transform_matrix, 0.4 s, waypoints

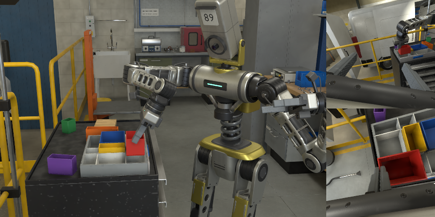R 518 -29 135, 39 -31 -86, -63 -78 -1, 2. L 300 361 286, 75 -66 -7, -63 -66 -41, 110. Base. Camera 1313 911 586, -68 -68 -27, -71 70 0
right matrix: 0.670 -0.629 0.394 0.518 -0.546 -0.777 -0.313 -0.029 0.504 -0.005 -0.864 0.135; gripper: 0.002
left matrix: -0.226 -0.627 0.746 0.300 -0.350 -0.662 -0.663 0.361 0.909 -0.411 -0.070 0.286; gripper: 0.110
base: 0.000 0.000 0.000

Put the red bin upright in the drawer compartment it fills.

right matrix: 0.673 -0.629 0.389 0.518 -0.542 -0.777 -0.319 -0.029 0.503 0.003 -0.864 0.111; gripper: 0.000
